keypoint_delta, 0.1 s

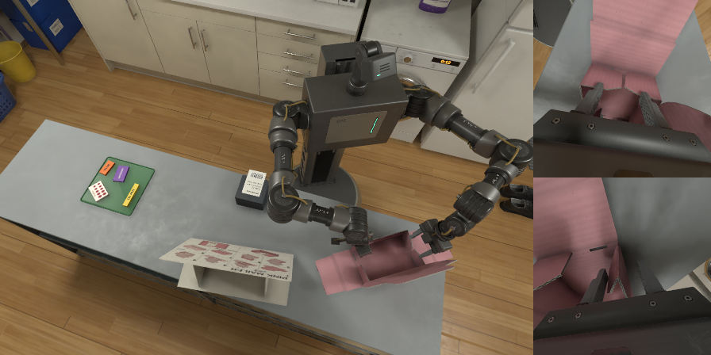R 341 1225 354, 31 95 8, -27 0 96, 53. L 537 1182 338, -30 95 -9, 27 -1 -96, 64. Base. Camera 1261, -2 88 47, 100 2 0

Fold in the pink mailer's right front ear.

R475478482506499497503498507 L500512499504502498501501506 B500500500
